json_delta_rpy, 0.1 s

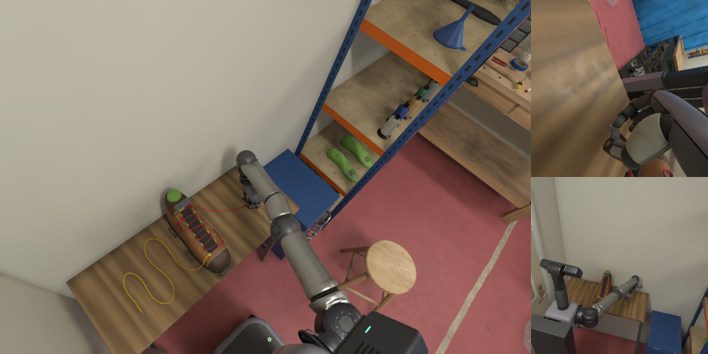R 523 -310 52, 7 31 -95, -100 -3 -8, 0, tips 15 30 91, 16 44 92, 5 37 54, -8 36 48. Base. Camera 251 88 1043, 27 -46 -84, -68 -71 17

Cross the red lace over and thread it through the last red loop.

{"arm": {"position": {"x": -1.7, "y": 7.2, "z": -5.0}, "rotation": {"roll": -2.0, "pitch": 0.4, "yaw": 0.0}}}
